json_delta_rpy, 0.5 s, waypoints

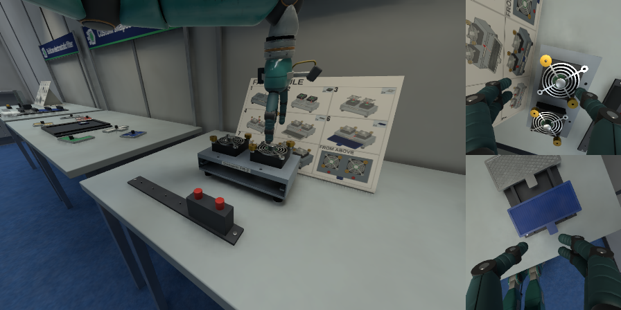R 367 -337 194, 25 -9 -96, -36 -93 -1, 47, tips 0 -33 145, 12 31 146, -12 31 146. L 568 164 149, 14 0 -99, -98 -15 -14, 100, tips 0 60 146, 12 -58 147, -12 -58 146. Base. Head 32 25. Camera 186 49 250, 77 48 -42, 53 -85 0

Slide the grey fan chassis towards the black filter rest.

{"right": {"position": {"x": 0.0, "y": -0.3, "z": 0.0}, "thumb": {"thumb_x": 0.0, "thumb_y": -0.3, "thumb_z": 0.1}, "index": {"index_x": 0.0, "index_y": 0.4, "index_z": 0.1}, "middle": {"middle_x": 0.0, "middle_y": 0.4, "middle_z": 0.1}}, "left": {"position": {"x": -13.7, "y": 56.2, "z": 6.6}, "rotation": {"roll": -13.5, "pitch": -3.7, "yaw": 48.3}, "thumb": {"thumb_x": 0.0, "thumb_y": 0.7, "thumb_z": -0.5}, "index": {"index_x": 0.0, "index_y": -0.4, "index_z": -0.1}, "middle": {"middle_x": 0.0, "middle_y": -0.4, "middle_z": -0.1}}, "head": {"pan": -0.1, "tilt": 0.0}}
